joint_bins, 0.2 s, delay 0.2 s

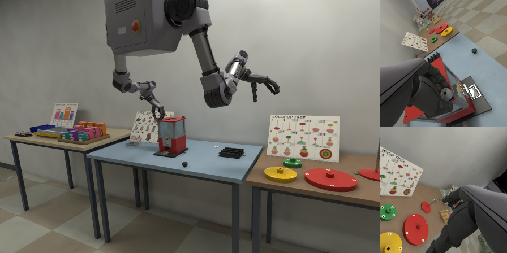R joints 5 12 122 146 92 -150, 480 -353 434, 5 -38 -92, 70 -64 30, 96, tips 15 -12 123, 26 105 124, 5 106 125, -16 106 122, -40 102 103. L joints 19 32 68 65 -88 -86, 463 431 271, -2 2 -100, -27 96 3, 29, tips 14 -24 124, 22 -69 125, 5 -69 125, -12 -42 58, -27 -39 53. Torso joints 775. Base. Camera -694 -764 524, 77 60 -20, 61 -79 -4

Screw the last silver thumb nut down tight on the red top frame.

128 128 128 128 128 128 255 128 128 128 128 128 128 128 128 128 128 128 128 128 128 128 103 119 157 67 167 235 85 128 128 128 128 128 128 128 128 128 128 128 128 128 129 129 128 128 128 128
